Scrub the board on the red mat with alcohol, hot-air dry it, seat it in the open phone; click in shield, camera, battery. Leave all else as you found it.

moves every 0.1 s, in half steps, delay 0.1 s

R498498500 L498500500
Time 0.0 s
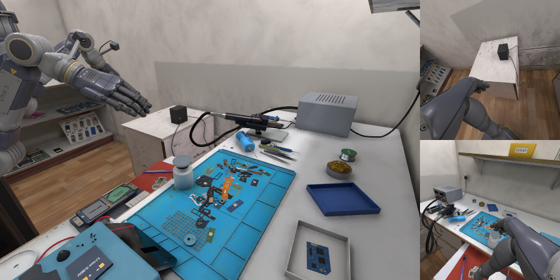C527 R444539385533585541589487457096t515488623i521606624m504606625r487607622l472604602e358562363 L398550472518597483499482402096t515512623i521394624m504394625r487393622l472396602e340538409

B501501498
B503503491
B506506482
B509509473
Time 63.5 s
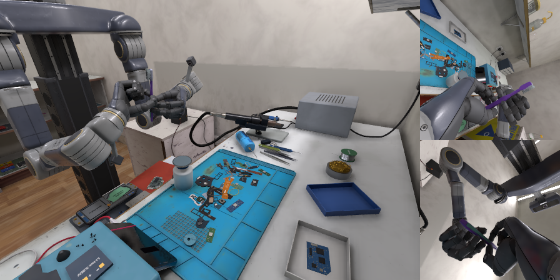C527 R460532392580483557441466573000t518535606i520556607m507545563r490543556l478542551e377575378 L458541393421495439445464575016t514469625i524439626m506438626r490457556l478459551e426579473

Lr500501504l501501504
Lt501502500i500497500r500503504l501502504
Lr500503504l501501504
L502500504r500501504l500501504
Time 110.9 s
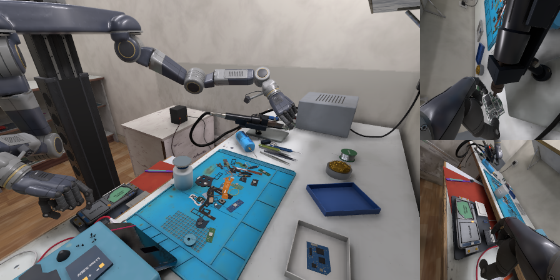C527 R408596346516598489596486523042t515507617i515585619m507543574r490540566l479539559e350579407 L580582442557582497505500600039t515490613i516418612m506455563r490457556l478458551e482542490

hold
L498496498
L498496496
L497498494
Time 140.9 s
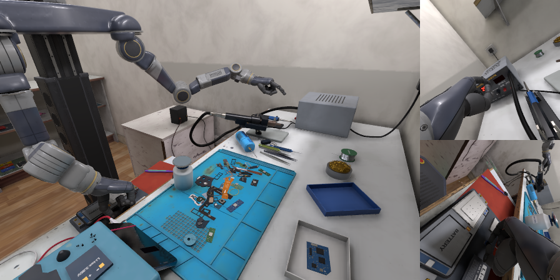C527 R436608354517596477559509580000t518536606i519555608m507544564r490541557l478541552e362580391 L577569499545587479421550536000t533422594i529390621m505459564r491463558l478463554e461559509

R498480500t500507497i501494497m500501499r500501499
R498484500
hold
hold
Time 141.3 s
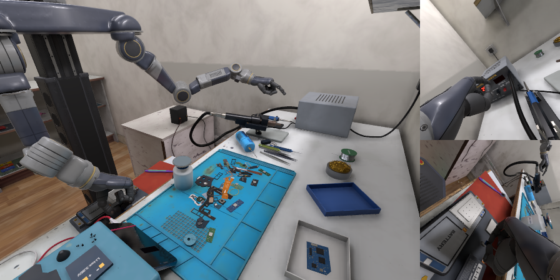C527 R436604354517596477559509580000t518536606i519555608m507545562r490542556l478541551e363580390 L577569499545587479421550536000t533422594i529390621m505459564r491463558l478463554e461559509

R498498500500502500500t501506497r500501499 L500500498
R493498509500516500500t500503498i501496497m500500501r500501500 L509512493
R488496519500530500500i501496498m500499502r500500501l500500501 L521528486
R485494526500536500500m500499503r500500502 L532542476
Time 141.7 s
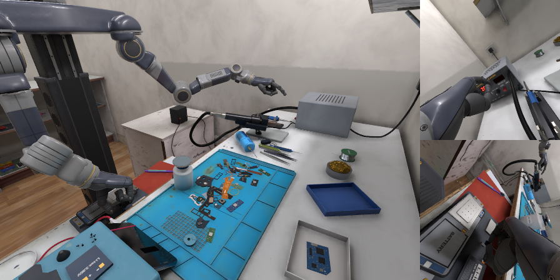C527 R435604355515596475566509575000t518536606i519555608m507545563r490543556l478541551e360580393 L579571498545587479421550536000t533422594i529390621m505459564r491463558l478463554e463558508

R485494526500536498500m500499503r500499502l501499502 L541552471
R486496524500536498500 L541550471
R488498521500536500500 L535542474
R494498519500536500500 L528530479
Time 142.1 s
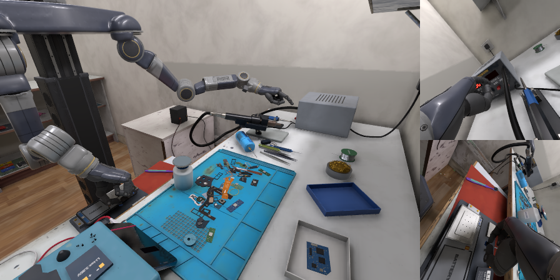C527 R432603361508596472584509554000t517536606i519554608m507544566r490542558l479541553e350580400 L588582492545587479421550536000t533422594i529390621m505459564r491463558l478463554e470553503

R498498516502536500500 L518522484
R500500514502536500500 L509518491
R502502514502536500500 L504518496
R502502514502536500500 L498522498
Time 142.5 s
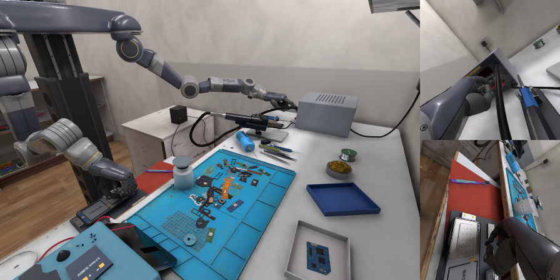C527 R431603364500596472595509529000t517536606i519554608m507544566r490542558l479540553e345579403 L592588489545587479421550536000t533422594i529390621m505459564r491463558l478463554e474550500

R502500514502536500500 L498520498
R501500512502536502500 L498520498
R503502512502538502500 L498518498
R503502512502538500500 L498514498
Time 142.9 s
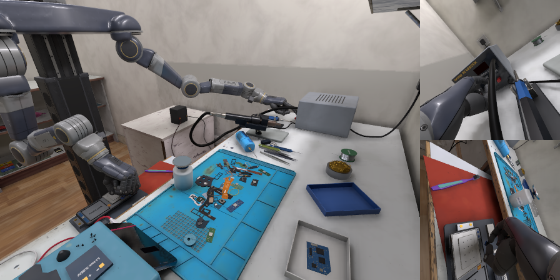C527 R432603367491596475600509501000t517536606i519554608m507544566r490542558l479540553e343578402 L592592489546586479421550536000t533422594i529388621m505459564r491463558l478463554e475549499

R503502512502536500500 L496514500
R505502511502536500500 L496508500i500504502
R505502511502536502500 L496498500
R504500514502536502500 L492478503i499506503
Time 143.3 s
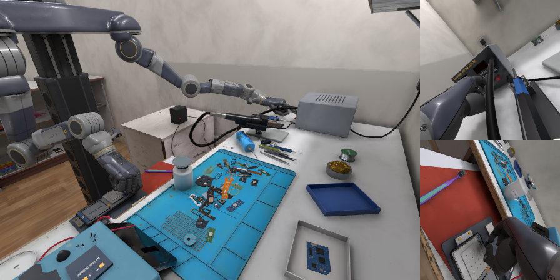C527 R433604370485597479596509474000t517536606i519554608m507544566r490542558l479540553e345579400 L592593489547586479422551535000t533422594i529386620m505459564r491463558l478463554e474550499

R501500512502536500500 L487458507i499506502
R499500512502536500500 L468442520
R499502510502536500500t501503499 L447438530i500499499e452536537
R499508508502524500500 L445448530e455530533
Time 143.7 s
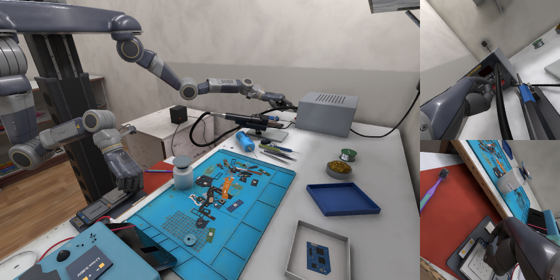C527 R433604373479597487583511445000t517536606i519554608m507544566r490542558l479540553e349580397 L585582493546587480421550536000t533422594i528392622m505459564r491463558l478463554e467556504

R500512504500512500500 L456462523e468520520
R500510500 L475480513
L490492503
hold
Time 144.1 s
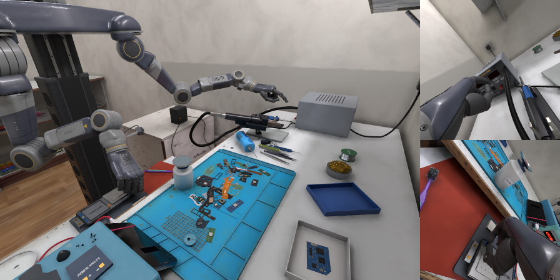C527 R434606374478597488580511441000t518536606i519554608m507544566r490542558l479540553e350580396 L580577497545587479421550536000t533422594i529390621m505459564r491463558l478463554e462559507

Rt501504499i501496498m500500499
Rr500501499l500501499
R498504500i501495497m500501499
R498506500t501504498
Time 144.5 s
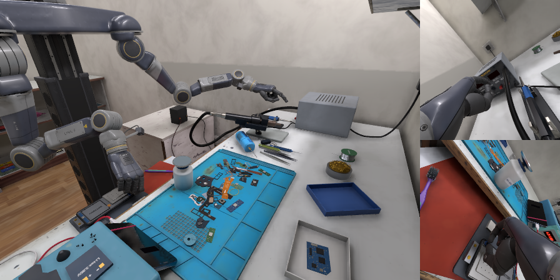C527 R434606374478597488580511441000t518536606i519555608m507544565r490542558l479541553e350580396 L580577497545587479421550536000t533422594i529390621m505459564r491463558l478463554e462559507

R498506500m500501499
R496504500r499500499l500500499
hold
Rt501506497m500500499
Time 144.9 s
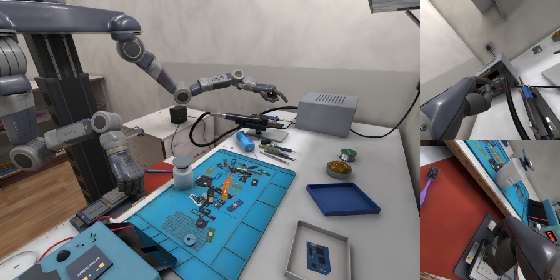C527 R434607374478597488580511441000t518536607i519554608m507545564r490542557l478541552e349580397 L580577497545587479421550536000t533422594i529390621m505459564r491463558l478463554e462559507

R498502500i501494497r500501499
Rt501507496m500500499
Rt500505497i500495497
Rt500502499i500498499r500499500
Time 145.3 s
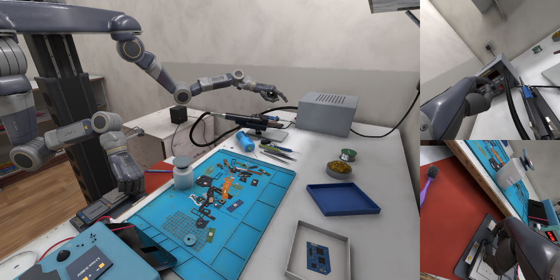C527 R434607374478597488580511441000t518536607i520554608m507545563r490543556l478541551e349580397 L580577497545587479421550536000t533422594i529390621m505459564r491463558l478463554e462559507

Rt500499500i500501500m500500501
R496500500t500498500i500503500
Rt500497500i500503500
R498500500
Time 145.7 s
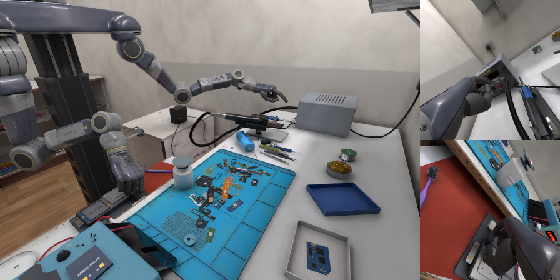C527 R433608374478597488580511441001t518534606i519557607m507545564r490542557l478541551e349580397 L580577497545587479421550536000t533422594i529390621m505459564r491463558l478463554e462559507

hold
R498496500
R498494500t501501500i500501501
R500490498t500501500i499502500m500499502r500499502l500499501
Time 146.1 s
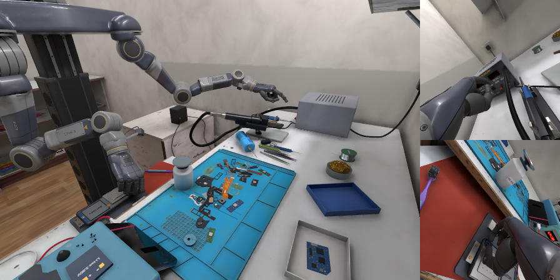C527 R433607374478597488580511441003t518533606i519557608m507545564r490542557l478541551e349580397 L580577497545587479421550536000t533422594i529390621m505459564r491463558l478463554e462559507

R500484498m500499505l500499504
R498480500t499501500m500500506r500499506l500499503
R496480500m500500506r500499504l501499505
R498486500m500500502l501499504
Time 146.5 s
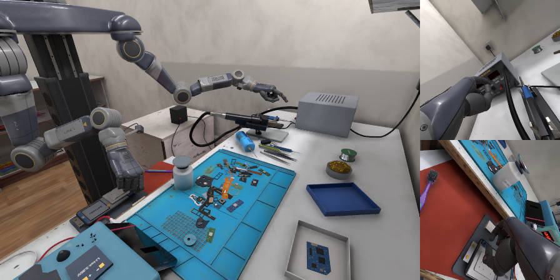C527 R433603374478597488580511441002t517534606i518559608m507544571r490540562l478540556e351580396 L580577497545587479421550536000t533422594i529390621m505459564r491463558l478463554e462559507

Rm500500502r500500502l501499504
Rm500500502r500500502l500500502
R498500498r500500502l500500502
Rr500500502
Rm500500502r500500502
R496502498506502497500t500504500i500495500
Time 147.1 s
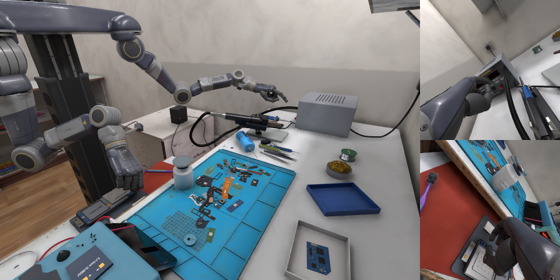C527 R434603374478597488580511441002t517535607i518559608m507544573r490540565l478539560e351580396 L580577497545587479421550536000t533422594i529390621m505459564r491463558l478463554e462559507

R494508497511502491500
R494512497511502489500t500504500
R496514498i501495500
R498514498502500498500
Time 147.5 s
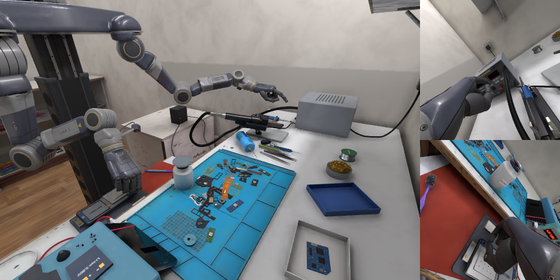C527 R433605374483598494580510441000t517538607i519555608m507544574r490540566l478539560e347579398 L580577497545587479421550536000t533422594i529390621m505459564r491463558l478463554e462559507

R498514498t500503500
R498514500t500504500
R498518500t500500499i500499499
R496524502t500503498i500497499m500500498r500500499l501500498
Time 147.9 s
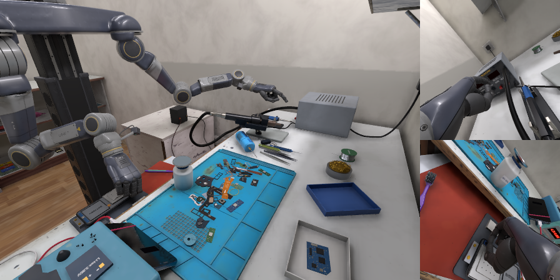C527 R433607374484599495580510441000t517540607i520551607m507544574r490540566l478539560e346579399 L580577497545587479421550536000t533422594i529390621m505459564r491463558l478463554e462559507

R496532502t501505497i501495498m500500497r500500497l501500497
R496536502t501507498i501495499 L500500498
R494538503m500500497r500500497l501500497
R494538505m500500497r500500497
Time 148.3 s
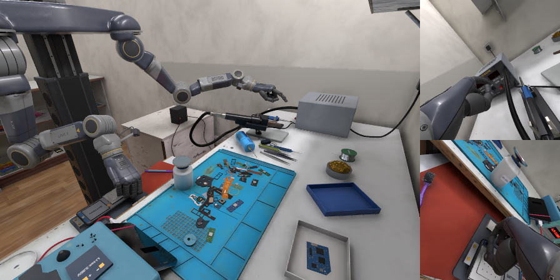C527 R434608373486599494580508441000t517538603i521550604m507544572r490540563l479539557e345579399 L579577497545587479421550536000t533422594i529390621m505459564r491463558l478463554e462559507

Rt501507500m500500497l501500498
Rm500500497r500500497l500500498
hold
Rm500500497r500501497l500500498
R495522507t501506500i500497501m500500499r500500499
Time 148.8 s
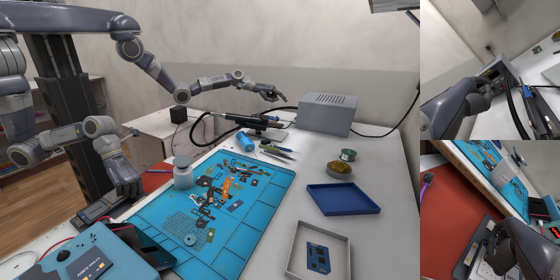C527 R434608373486599495580508441000t517538603i521549604m507544566r490540558l479539553e345579399 L579577497545587479421550536000t533422594i529390621m505459564r491463558l478463554e462559507

R495496507t500501502i499502503m500500502r500500502l500500502
R495480509497498508500t500496503i498509504m499500506r500500504l500500505
R499474508491498509500t500493503i498512503m499499507r500500504
R501476506489498509500t500494501i498509501l500500503
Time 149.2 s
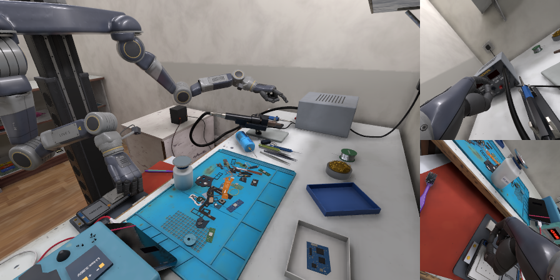C527 R434605374481598492580511441000t517536606i519557608m506544572r490540562l479539557e349580397 L580577497545587479421550536000t533422594i529390621m505459564r491463558l478463554e462559507

R498482502491498507500i499505500m500500502r500500502l500500502
R498490500m500500501r500500502
hold
Rr500500502
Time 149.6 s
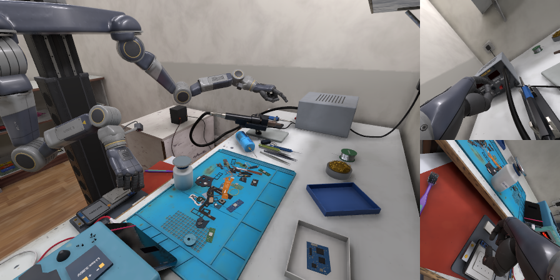C527 R434603374478597488580511441005t517532606i518562608m506543574r490540565l479539559e351580396 L580577497545587479421550536000t533422594i529390621m505459564r491463558l478463554e462559507

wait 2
R498500500500484500500t500494500i499505500 L484484500500502500500
R498500500502470500500 L468468499502504502500
R496500500506464499500 L450452499502506504500
R496502500506464499500 L439442499503508506500
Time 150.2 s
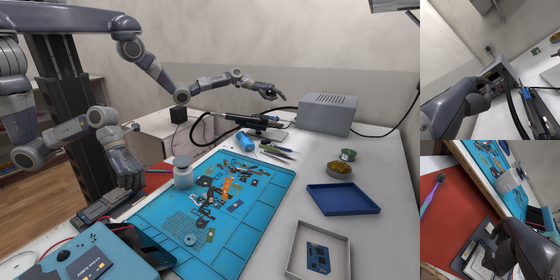C527 R434603374480597486588512454012t517527606i518566608m506543574r490540566l479539559e348580397 L575573497544587479421549538000t533422594i529390621m505459564r491463558l478463554e459561508

R498500500504464498500 L438438501503508506500
R498500500504464498500 L438438501503508508500
R498500500504464498500 L437438499503508508500
R498500500504464500500 L439438499503508506500
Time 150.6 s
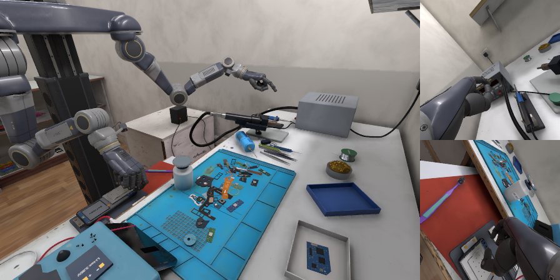C527 R434603375486598484598512484013t518527606i517567608m506543574r490540566l479539559e346579400 L560558496538590479422544544000t533422594i529390621m505459564r491463558l478463554e456562512

R498502500506462499500 L448448500503506506500
R496502500506462499500 L462462498502506504500
R498500500504464498500 L480480498
R498500498504464498500 L492492499
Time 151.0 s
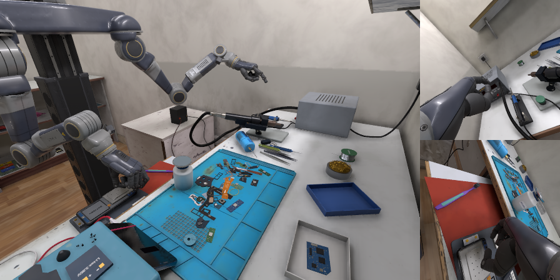C527 R434603375491598484599511513013t518527606i517567608m506543574r490540566l479539559e347579400 L552550496535591479422541548000t533422594i529390621m505459564r491463558l478463554e455561514

R498500498504464500500
R498500500504464500500
R496502500504464500500
R496502500506464499500
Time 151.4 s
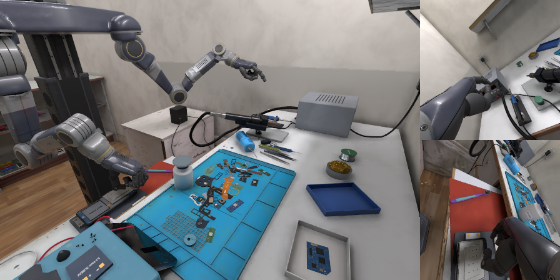C527 R434603375495599485592510537013t518527606i517567608m506543574r490540566l479539559e350580399 L551550496535591479422541548000t533422594i529390621m505459564r491463558l478463554e455561514

R498500498506464499500
R498500498504464500500
R498500500504464500500
R498500498504464500500
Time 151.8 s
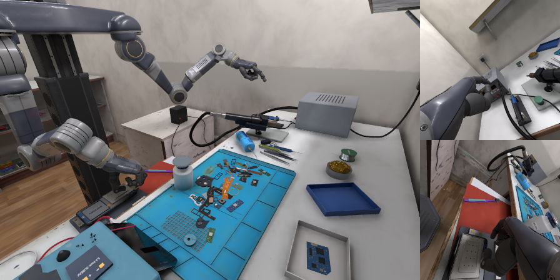C527 R434604375500599488576508564013t518527606i517567608m506543574r490540566l479539559e356580396 L551550496535591479422541548000t533422594i529390621m505459564r491463558l478463554e455561514

R498500498504464500500
R498500500504466500500
R498500500504480500500
R498500500502494500500
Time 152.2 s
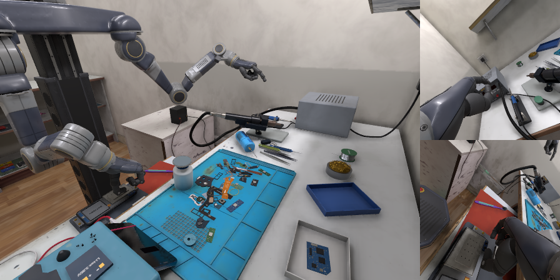C527 R434604375502600492560505580013t518527606i517567608m506543574r490540566l479539559e361580392 L552550496535591479422541548000t533422594i529390621m505459564r491463558l478463554e455561514

hold
hold
R500510498t500501500i500498500
R500520496t500504499i501496498m500500498r500500499l500500499
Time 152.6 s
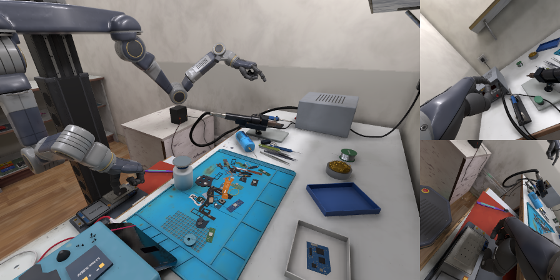C527 R434605375502600492559505580013t518527606i517567608m506543574r490540566l479539559e361580392 L551550496535591479422541548000t533422594i529390621m505459564r491463558l478463554e455561514

R498520498t500501500i500499500m500501500r499500500l501500500
R498514498t500503499i500497499m500500499r500500499l500500499
Rt500499500i500500501m500500501r500500501l500500501
Rt500500501i500500501m500500501
